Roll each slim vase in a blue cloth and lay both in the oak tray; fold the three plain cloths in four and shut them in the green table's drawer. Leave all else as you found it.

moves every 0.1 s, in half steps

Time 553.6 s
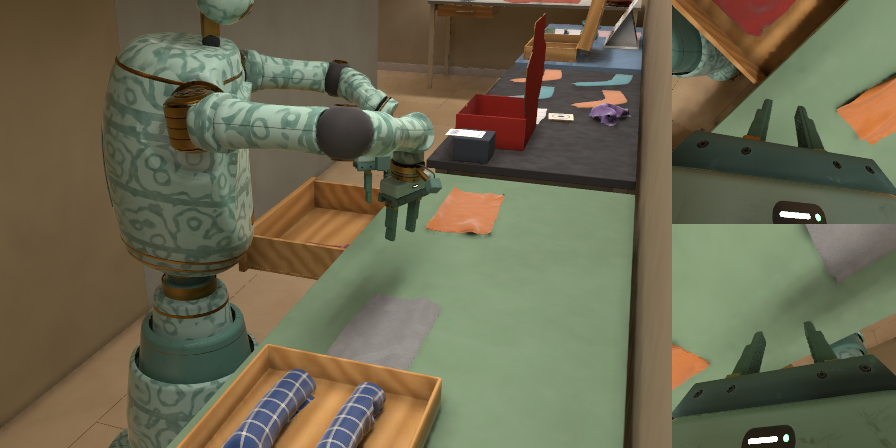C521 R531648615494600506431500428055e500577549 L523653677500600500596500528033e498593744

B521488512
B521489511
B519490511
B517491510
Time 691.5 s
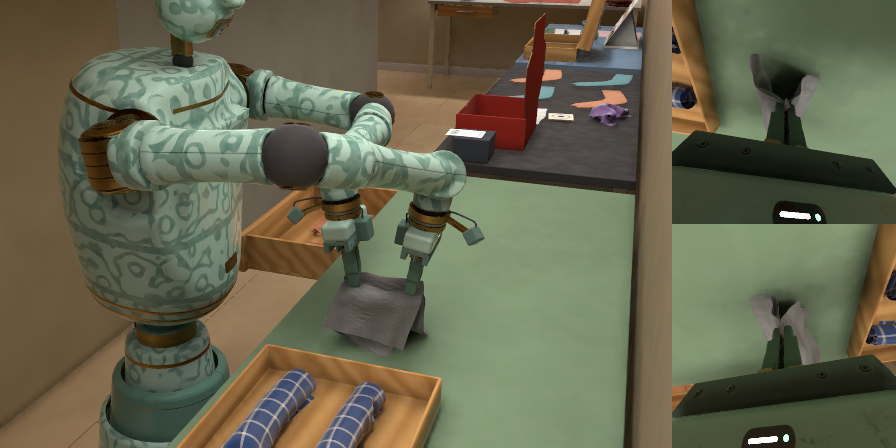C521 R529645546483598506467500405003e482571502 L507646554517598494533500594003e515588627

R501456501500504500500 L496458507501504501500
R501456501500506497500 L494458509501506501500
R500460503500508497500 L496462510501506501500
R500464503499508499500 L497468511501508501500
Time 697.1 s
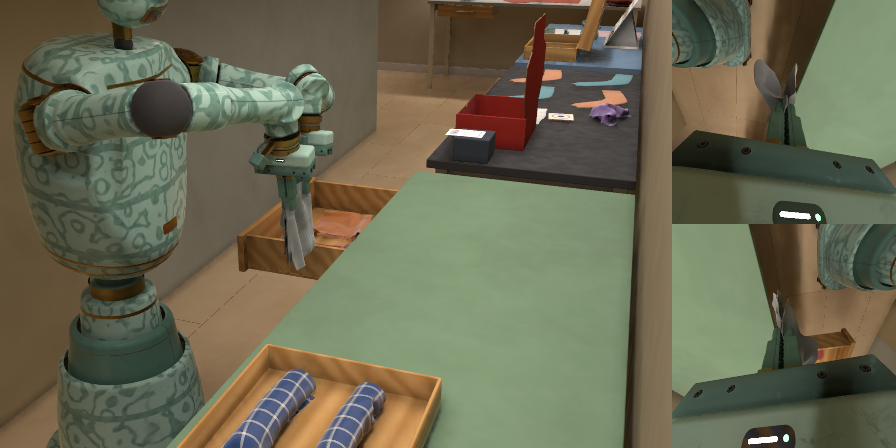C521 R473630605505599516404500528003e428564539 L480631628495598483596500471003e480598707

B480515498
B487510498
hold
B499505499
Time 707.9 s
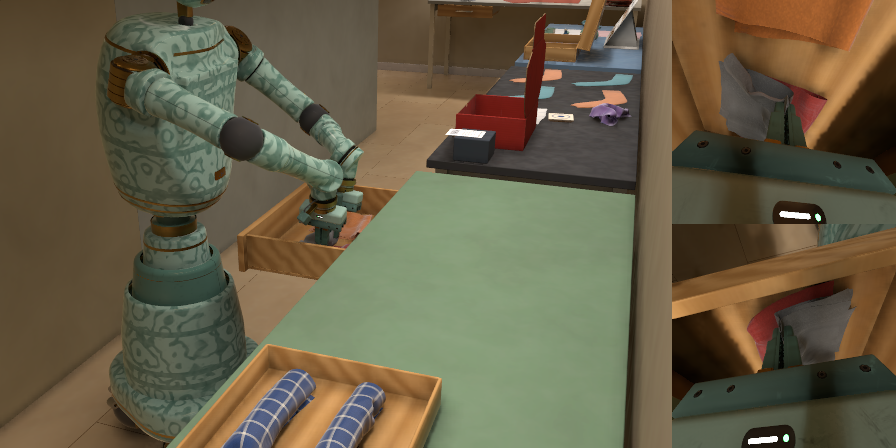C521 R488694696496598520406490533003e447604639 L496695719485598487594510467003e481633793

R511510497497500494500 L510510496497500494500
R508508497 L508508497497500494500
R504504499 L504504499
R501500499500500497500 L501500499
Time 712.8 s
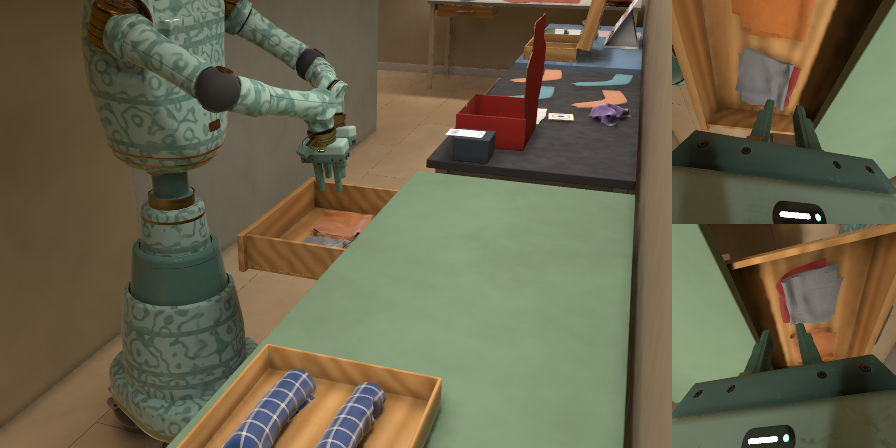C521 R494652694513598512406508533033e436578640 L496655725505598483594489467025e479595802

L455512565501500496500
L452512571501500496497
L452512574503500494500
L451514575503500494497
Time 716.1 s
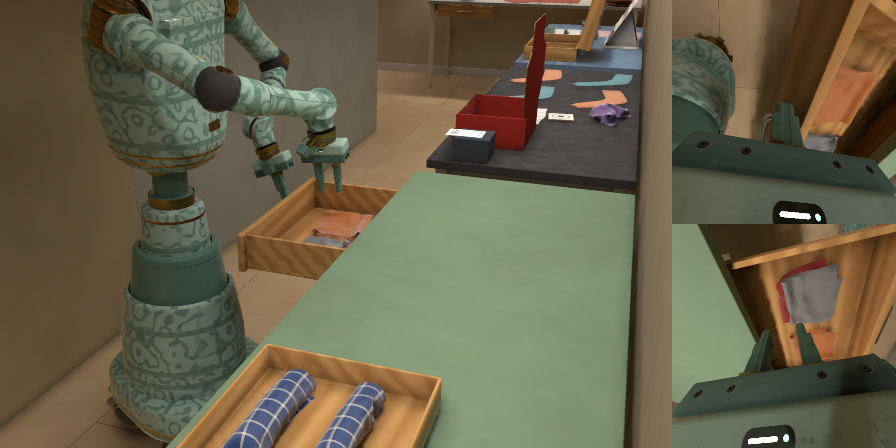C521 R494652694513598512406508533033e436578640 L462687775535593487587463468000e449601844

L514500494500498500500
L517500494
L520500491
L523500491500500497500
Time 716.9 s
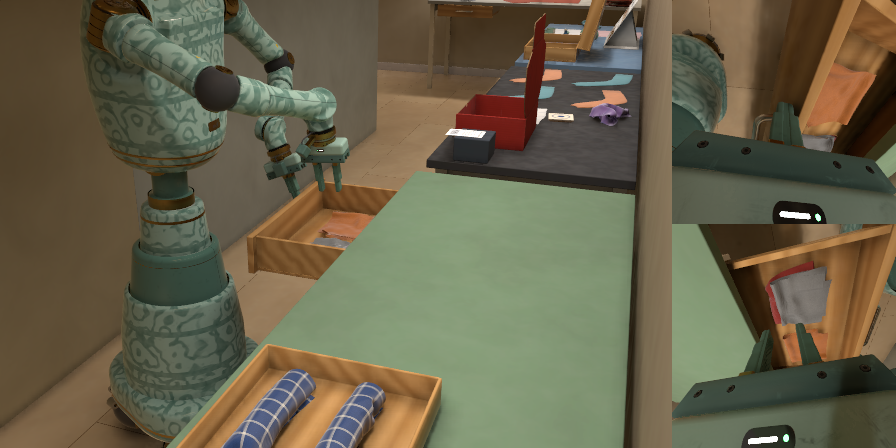C521 R494652694513598512406509533033e436578640 L471688772536593487587462469000e453601841

L548500483
L551500483497500494500
L552500481
L555500481499498493500
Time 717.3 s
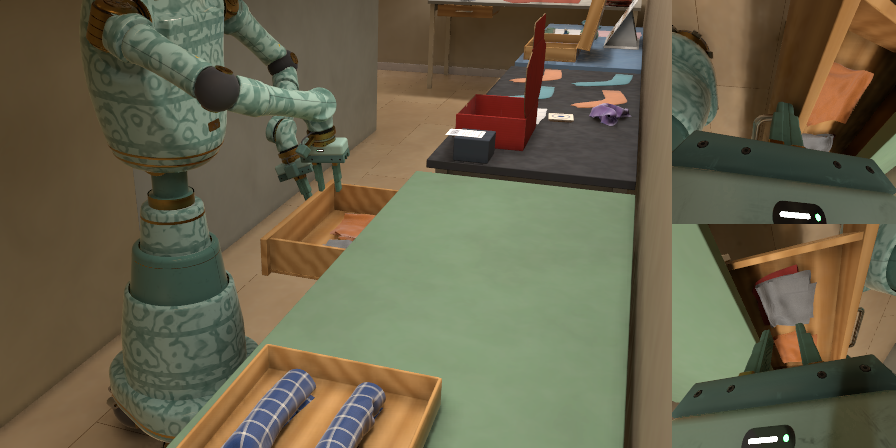C521 R494652694513598512406509533033e436578640 L480688768538592486586460469000e456601838

L554498483
L554498483499500493500
L557498483
L554498483499498493500
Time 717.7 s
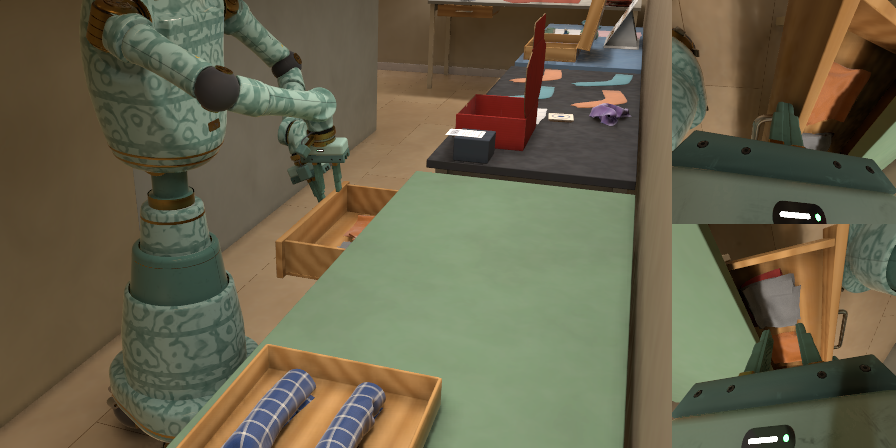C521 R494652694513598512406509533033e436578640 L490688765540591485585458469000e459602834

L552498484
L551498486
L549498487500500494500
L548498489499500493500
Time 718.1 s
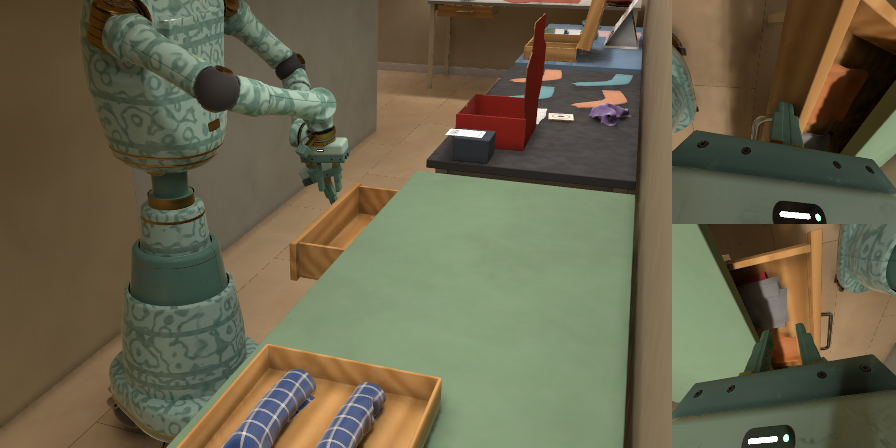C521 R494652694513598512406509533033e436578640 L499688761542590485584456469000e462602830

L547498487
L548498489500498494500
L549498487500498494500
L549498487500498494500e518496479
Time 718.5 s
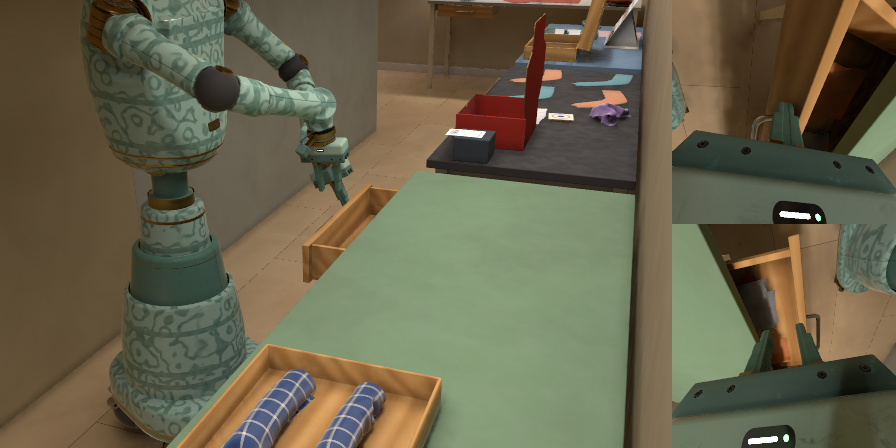C521 R494652694513598512406509533033e436578640 L507688758543589484584454470000e465602826

L551498489499498493500e518496479
L551498489
L548498489
L548498489500498494500
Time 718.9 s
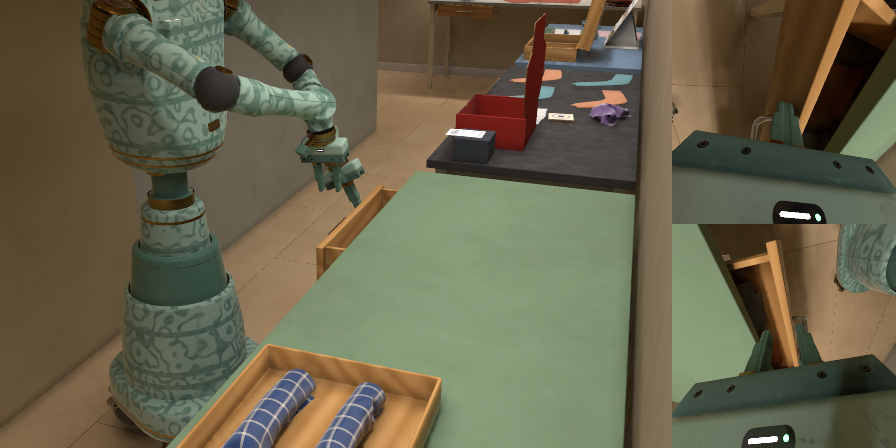C521 R494652694513598512406509533033e436578640 L516688755545588483583452470000e469601821

L547498490
L545496491500498494500
L544496493
L544496493500498494500
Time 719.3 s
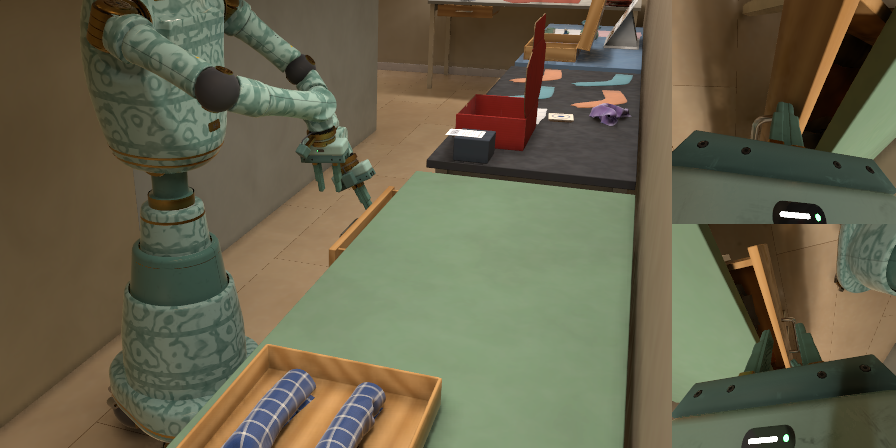C521 R494652694513598512406509533033e436578640 L523688752546587483582451470000e471601817

L541496493
L538496496
L534496497500498494500
L530496499
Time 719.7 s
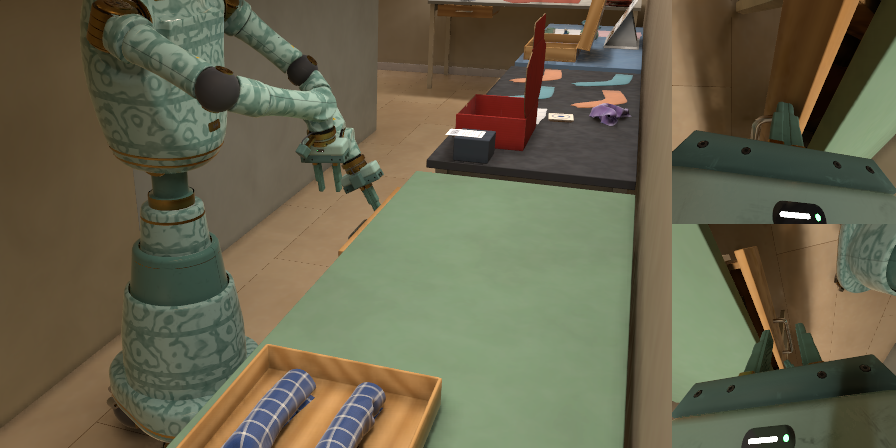C521 R494652694513598512406509533033e436578640 L528688750547586483581450471000e472601812

L527496499
L521496501
hold
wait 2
L514496506
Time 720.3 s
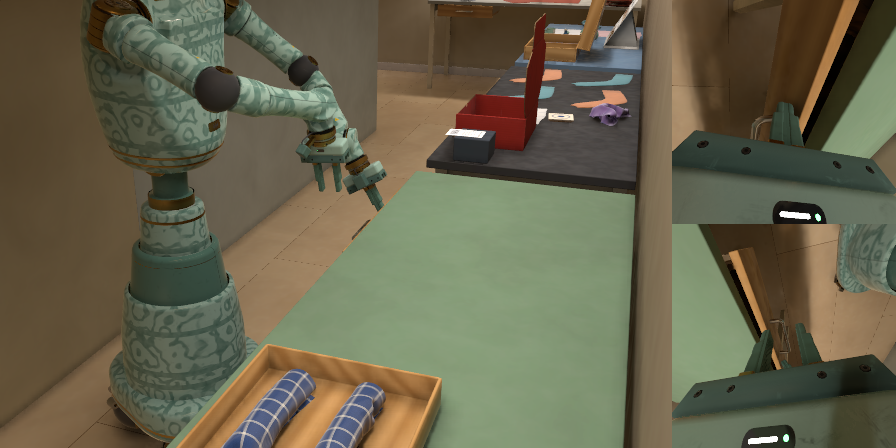C521 R494652694513598512406509533033e436578640 L530688750547586483581450471000e473601811

L517496503
L521496501
L523496503500498494500
L524496501
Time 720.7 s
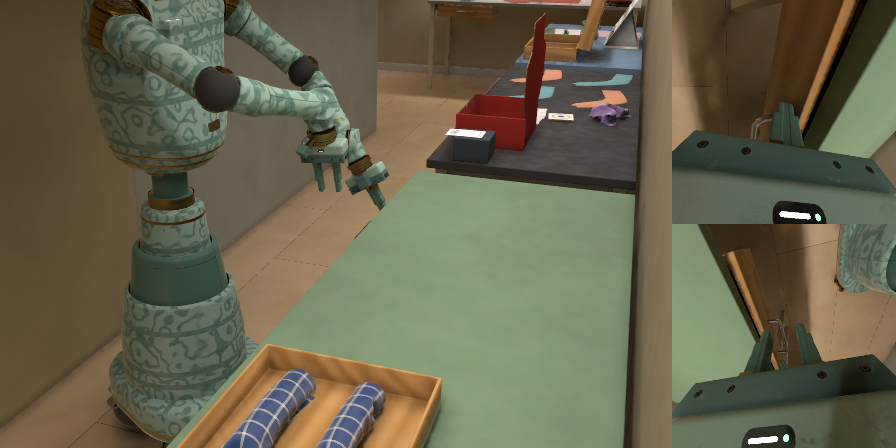C521 R494652694513598512406509533033e436578640 L532688749548586482581449471000e473601809

L524496501
L525496500
L524496501
L524496501
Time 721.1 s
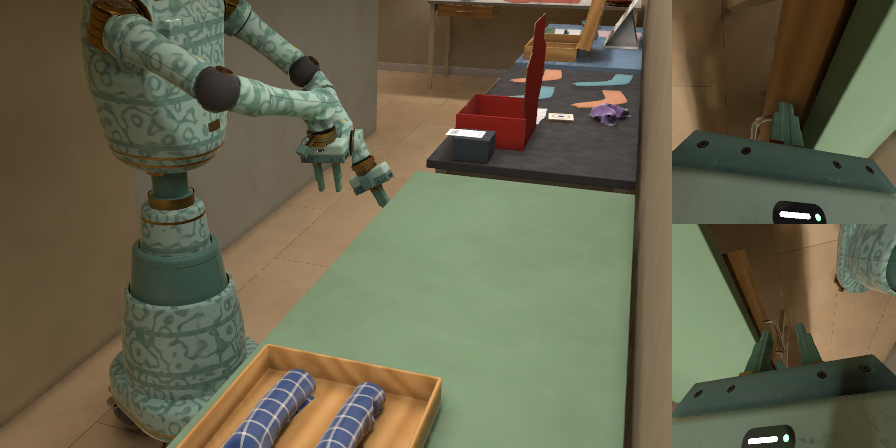C521 R494652694513598512406509533033e436578640 L535688748548586482581449471000e474601807

L523496503500498494500
L521496504
L518496504
hold
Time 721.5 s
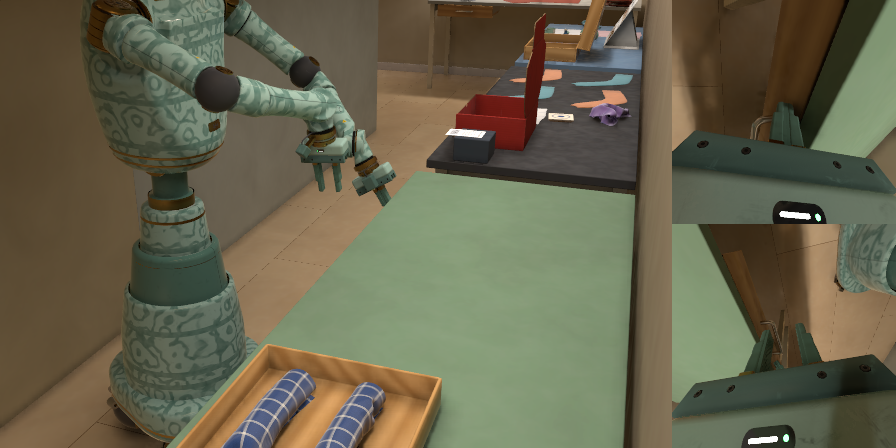C521 R494652694513598512406509533033e436578640 L537688747549585482580448471000e474601805

hold
L516496504
L518496504
hold
hold
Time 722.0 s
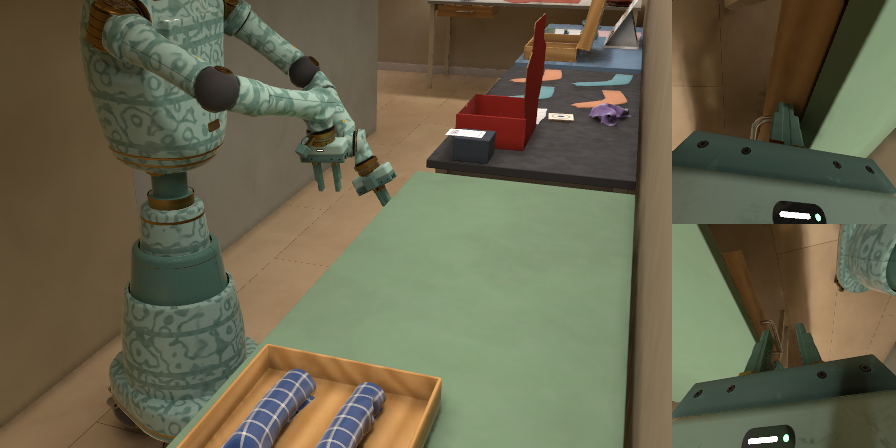C521 R493652694513598512406509533033e436578640 L537688747549586482580448471000e475601804

R500500500500500500503 L509496508
R499500501500500500504 L497494511
R497498500 L483494517501498499500
R494498500 L466496514
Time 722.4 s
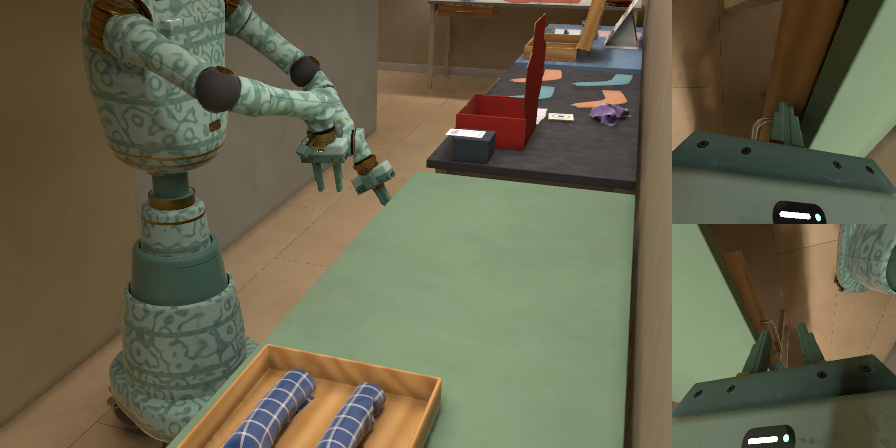C521 R494652694513598512406508533037e436578639 L536687749549585483580448471000e474601808

R493496499 L462492513
R492496497500500500513 L458492514501500501518
R487494496 L455486517501500504500e494490537
R480492492500500500510 L448480521503500508535
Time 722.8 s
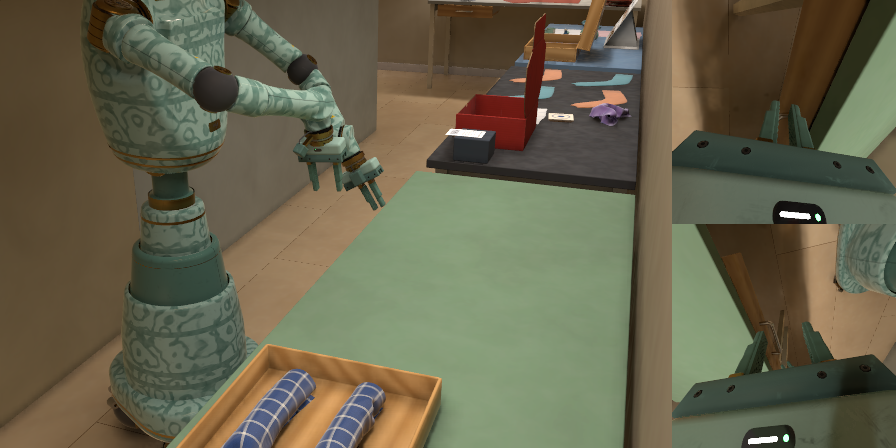C521 R492651694513598512406509533050e435578638 L527685752548586483581449471018e472600815

R475488486 L443470526503500511500
R469486480500500500510 L438464528504500513517
R465484479 L439458527506500514500
R463484477500500500510 L443452526507500516515
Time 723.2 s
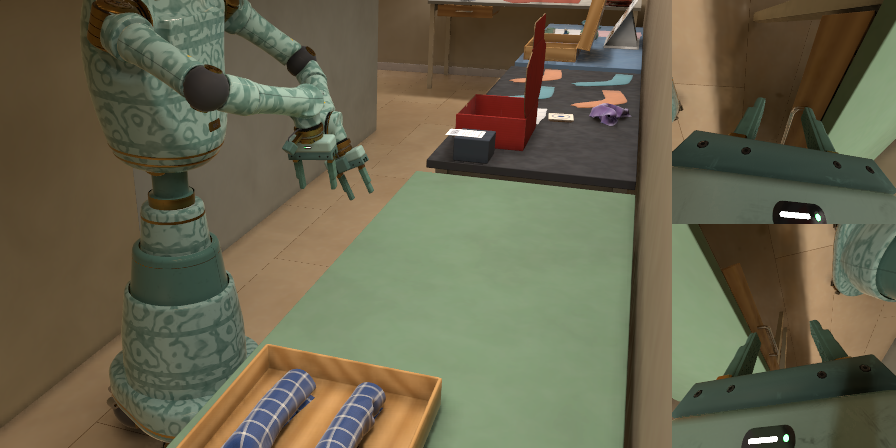C521 R485648690514598512406509533070e430576632 L514678757541590486585457470052e471596826

R463482477 L449446523506500517500
R462482476500500503510 L453438521507500518514
R458480475 L458426520507500518500
R455478472500500500510 L460416520509500520514
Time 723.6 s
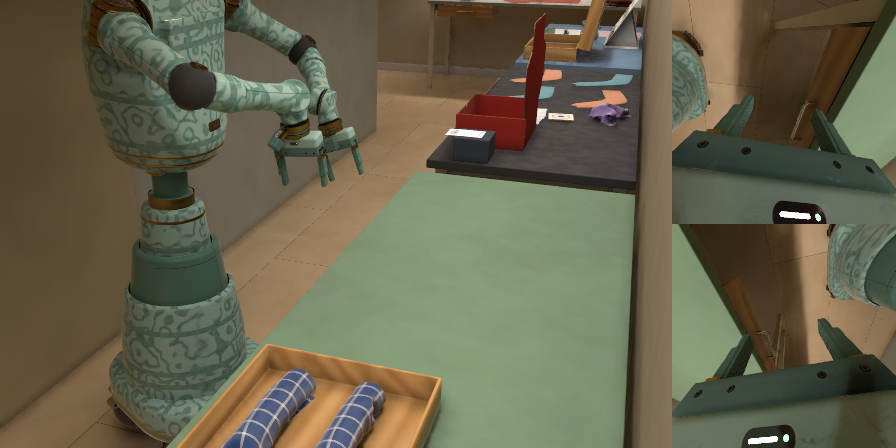C521 R477645684513598512406508533090e424573624 L504664762530595490590469469081e472589833

R455478472 L462412518509500520500
R457480472500500500510 L466416517509502520515
R465482476 L472430514506502517500
R472486483 L479444510504500513500
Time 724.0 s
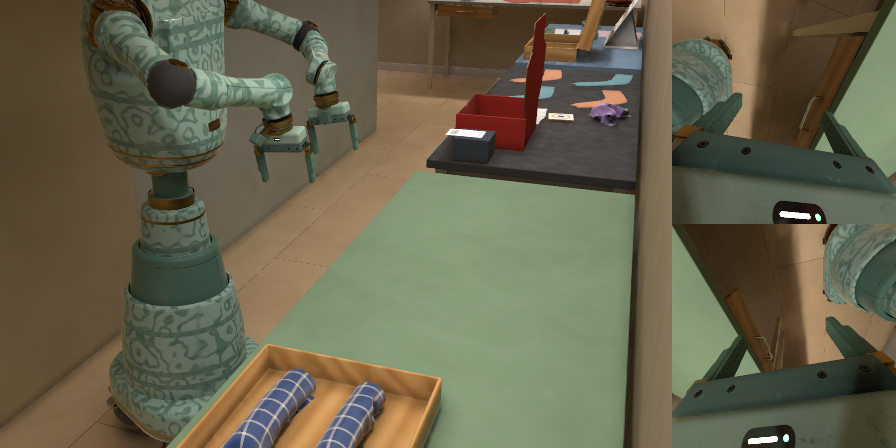C521 R469640678514598512406509533110e416570617 L497647765517598494593482467110e474579837

R486492492 L489468506503500508500
R494498497 L496488501
hold
hold
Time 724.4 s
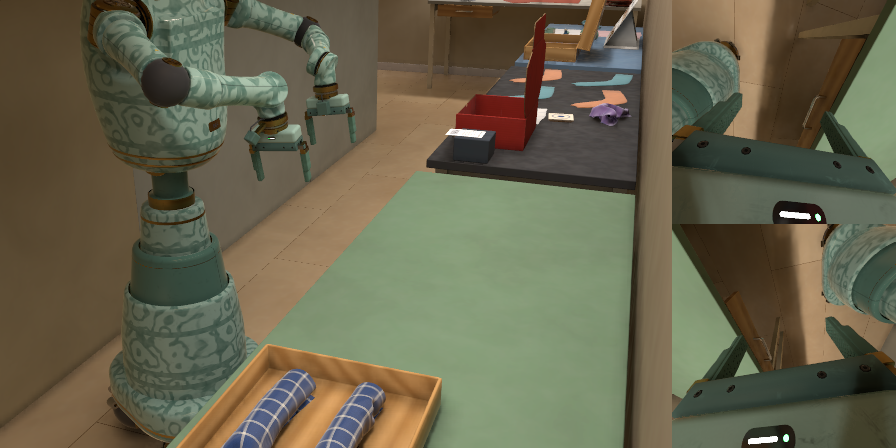C521 R467639677513598512406509533110e415570616 L496643766513599495593486467110e475577838

hold
hold
R500498500
hold
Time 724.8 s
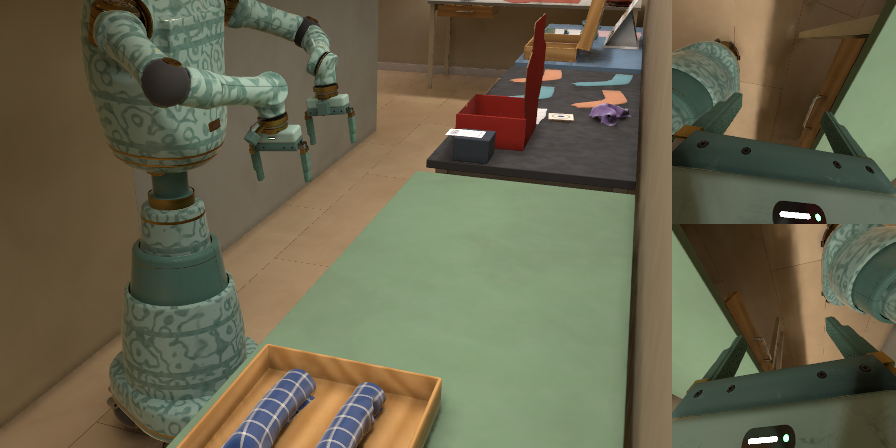C521 R467639677513598512406509533110e415570616 L496643766513599496593486467110e475577838

hold
hold
hold
hold
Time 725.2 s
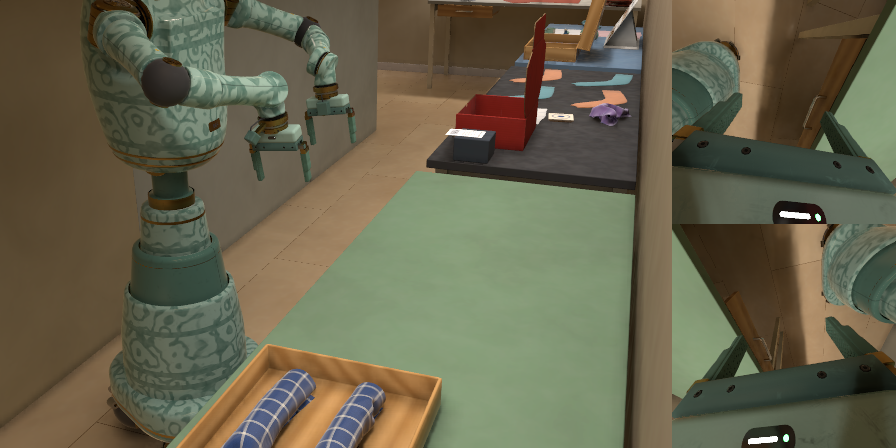C521 R467639677513598512406509533110e415570616 L496643766513599495593486467110e475577838

done
